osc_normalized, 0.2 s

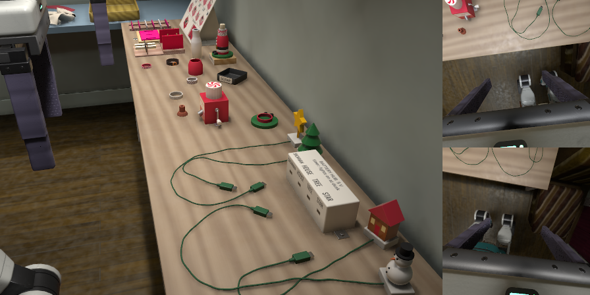R 321 -190 312, 0 0 -100, 0 -100 0, 128. L 402 181 299, 0 0 -100, 0 -100 0, 128. Base. Camera 415 -700 568, 22 83 -51, 97 -26 0

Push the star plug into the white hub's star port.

[0.000, 0.000, 0.000, 0.000, 0.000, 0.000, -1.00, 0.000, 0.000, 0.000, 0.000, 0.000, 0.000, -1.00, 0.078, 0.000, 0.000]
